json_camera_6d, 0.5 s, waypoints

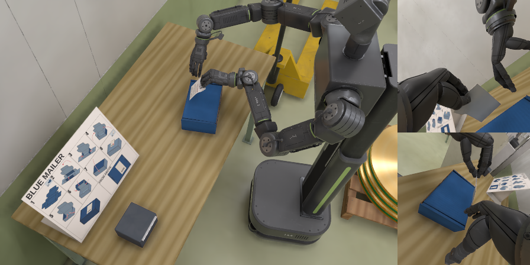R 14 -305 1621, 4 44 90, -33 86 -40, 81, tips 12 -12 102, 18 90 104, 4 91 104, -11 92 101, -24 89 85. L 22 -220 1502, -70 29 65, 69 49 53, 0, tips 12 -33 104, 17 -42 104, 4 -42 105, -10 -39 102, -23 -39 92. Base. Camera 1328, 1 -55 -83
{"right": {"position": [0.014, -0.305, 1.621], "rotation": [0.945, 0.277, -0.176, -0.325, 0.857, -0.401], "gripper": 0.081, "thumb": [0.012, -0.012, 0.102], "index": [0.018, 0.090, 0.104], "middle": [0.004, 0.091, 0.104], "ring": [-0.011, 0.092, 0.101], "little": [-0.024, 0.089, 0.085]}, "left": {"position": [0.022, -0.220, 1.502], "rotation": [0.161, -0.821, 0.547, 0.691, 0.490, 0.531], "gripper": 0.000, "thumb": [0.012, -0.033, 0.104], "index": [0.017, -0.042, 0.104], "middle": [0.004, -0.042, 0.105], "ring": [-0.010, -0.039, 0.102], "little": [-0.023, -0.039, 0.092]}, "base": [0.000, 0.000, 0.000]}

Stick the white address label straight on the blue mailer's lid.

{"right": {"position": [0.013, -0.302, 1.624], "rotation": [0.945, 0.276, -0.176, -0.325, 0.857, -0.399], "gripper": 0.081, "thumb": [0.012, -0.012, 0.102], "index": [0.018, 0.091, 0.103], "middle": [0.004, 0.091, 0.104], "ring": [-0.011, 0.093, 0.101], "little": [-0.024, 0.090, 0.085]}, "left": {"position": [0.023, -0.207, 1.529], "rotation": [0.161, -0.821, 0.547, 0.691, 0.490, 0.531], "gripper": 0.000, "thumb": [0.012, -0.043, 0.100], "index": [0.017, -0.036, 0.101], "middle": [0.004, -0.037, 0.103], "ring": [-0.010, -0.039, 0.102], "little": [-0.023, -0.039, 0.092]}, "base": [0.000, 0.000, 0.000]}
